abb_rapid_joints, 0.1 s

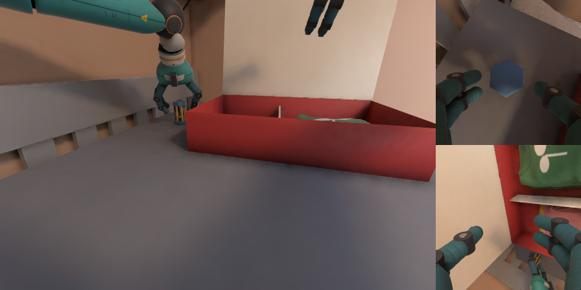R joints 118 60 -67 99 -109 83 79, 637 -118 1057, 60 5 -80, -78 23 -58, 61, tips 0 -40 145, 12 39 146, -12 38 146. L joints 102 48 -74 68 -119 68 -28, 744 205 858, 51 12 -85, 24 -97 1, 63, tips 0 40 146, 12 -40 146, -12 -40 146. Torso joints 401. Base. Head 8 22. Camera 190 13 965, 92 13 -37, 14 -99 0
T_ROB_R: MoveAbsJ [117.5,59.9,-66.6,98.7,-108.6,83.2,78.6], vmax, fine, tool0;
T_ROB_R: g_MoveTo 61.4;
T_ROB_R: Set_thumb [0.0,-39.9,145.5];
T_ROB_R: Set_index [11.5,38.8,146.4];
T_ROB_R: Set_middle [-11.5,38.5,146.4];
T_ROB_L: MoveAbsJ [101.9,48.3,-73.5,67.8,-119.1,68.3,-27.8], vmax, fine, tool0;
T_ROB_L: g_MoveTo 63.0;
T_ROB_L: Set_thumb [0.0,40.1,145.5];
T_ROB_L: Set_index [11.5,-40.1,146.5];
T_ROB_L: Set_middle [-11.5,-39.9,146.4];
Set_torso [400.6];
Set_base [0.0,0.0,0.0];
Set_head [7.9,22.0];

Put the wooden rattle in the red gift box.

T_ROB_R: g_MoveTo 62.0;
T_ROB_R: Set_thumb [0.0,-40.2,145.5];
T_ROB_R: Set_index [11.5,39.1,146.4];
T_ROB_R: Set_middle [-11.5,38.9,146.4];
T_ROB_L: MoveAbsJ [101.3,47.7,-73.7,66.2,-119.2,67.0,-28.8], vmax, fine, tool0;
T_ROB_L: g_MoveTo 59.7;
T_ROB_L: Set_thumb [0.0,38.1,145.5];
T_ROB_L: Set_index [11.5,-38.5,146.5];
T_ROB_L: Set_middle [-11.5,-38.4,146.4];
